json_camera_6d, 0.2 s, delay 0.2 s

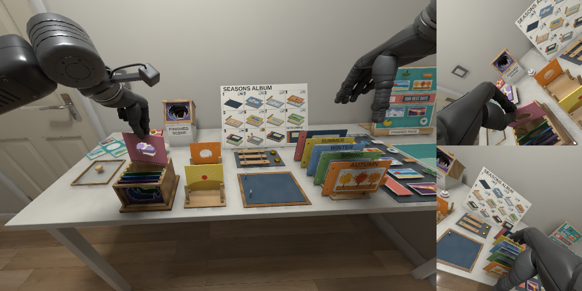R 293 -83 320, 2 84 54, 11 -53 84, 96, tips 15 -12 123, 21 106 124, 4 106 125, -13 107 122, -28 104 102. L -206 -33 414, -5 81 58, 0 58 -81, 0, tips 14 -38 124, 24 -50 125, 6 -53 125, -10 -43 56, -22 -42 51. Base. Camera 416, -2 -84 -54
{"right": {"position": [0.293, -0.083, 0.320], "rotation": [-0.993, -0.044, 0.107, 0.114, -0.535, 0.837], "gripper": 0.096, "thumb": [0.015, -0.012, 0.123], "index": [0.021, 0.106, 0.124], "middle": [0.004, 0.106, 0.125], "ring": [-0.013, 0.107, 0.122], "little": [-0.028, 0.104, 0.102]}, "left": {"position": [-0.206, -0.033, 0.414], "rotation": [0.999, 0.046, 0.028, -0.004, 0.585, -0.811], "gripper": 0.000, "thumb": [0.014, -0.038, 0.124], "index": [0.024, -0.050, 0.125], "middle": [0.006, -0.053, 0.125], "ring": [-0.010, -0.043, 0.056], "little": [-0.022, -0.042, 0.051]}, "base": [0.000, 0.000, 0.000]}

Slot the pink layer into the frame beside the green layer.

{"right": {"position": [0.293, -0.083, 0.321], "rotation": [-0.993, -0.043, 0.108, 0.114, -0.535, 0.837], "gripper": 0.096, "thumb": [0.015, -0.012, 0.123], "index": [0.021, 0.106, 0.124], "middle": [0.004, 0.106, 0.125], "ring": [-0.013, 0.107, 0.122], "little": [-0.028, 0.104, 0.102]}, "left": {"position": [-0.222, -0.029, 0.413], "rotation": [0.998, 0.059, 0.036, -0.005, 0.584, -0.812], "gripper": 0.000, "thumb": [0.017, -0.055, 0.119], "index": [0.022, -0.045, 0.123], "middle": [0.005, -0.047, 0.122], "ring": [-0.010, -0.044, 0.055], "little": [-0.022, -0.042, 0.051]}, "base": [0.000, 0.000, 0.000]}
